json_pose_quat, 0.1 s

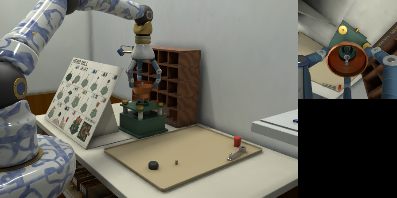R 590 206 1013, -1 -1 -100, 99 12 -1, 88, tips 0 -53 147, 45 25 147, -45 26 147. Base. Camera -52 -717 1219, 57 79 -23, 81 -59 1
{"arm": {"position": [0.590, 0.206, 1.013], "rotation": [0.001, 0.662, 0.750, -0.004], "gripper": 0.088, "thumb": [0.000, -0.053, 0.147], "index": [0.045, 0.025, 0.147], "middle": [-0.045, 0.026, 0.147]}, "base": [0.000, 0.000, 0.000]}

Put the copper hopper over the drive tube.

{"arm": {"position": [0.589, 0.207, 1.000], "rotation": [0.001, 0.662, 0.750, -0.003], "gripper": 0.073, "thumb": [0.000, -0.047, 0.147], "index": [0.035, 0.019, 0.146], "middle": [-0.035, 0.021, 0.146]}}
